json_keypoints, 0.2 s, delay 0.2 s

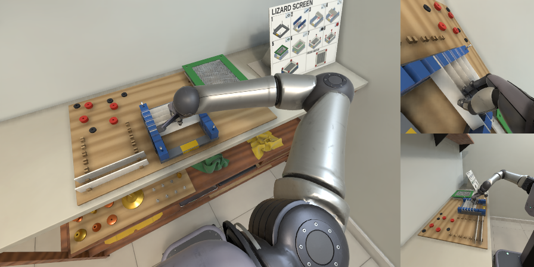R 486 -134 938, -3 -6 -100, 100 4 -3, 3, tips 12 32 104, 20 48 106, 4 47 107, -8 36 47. Base. Head -27 56. Camera 115 -34 1414, 51 -25 -83, -45 -89 0
{"arm": {"points": [489.1, -126.9, 1057.5, 474.3, -134.5, 938.1, 497.0, -133.7, 937.4], "thumb": [12.4, 32.2, 103.9], "index": [20.3, 47.8, 106.3], "middle": [4.5, 47.3, 107.0], "ring": [-8.3, 35.7, 47.3]}, "base": [0.0, 0.0, 0.000], "head": [-0.464, 0.970]}

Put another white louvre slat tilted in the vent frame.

{"arm": {"points": [488.0, -127.0, 1058.1, 466.8, -134.8, 938.9, 502.6, -133.4, 937.8], "thumb": [12.4, 25.9, 103.9], "index": [20.1, 54.4, 105.1], "middle": [4.5, 54.8, 104.7], "ring": [-8.3, 33.8, 52.3]}, "base": [0.1, -0.1, 0.000]}
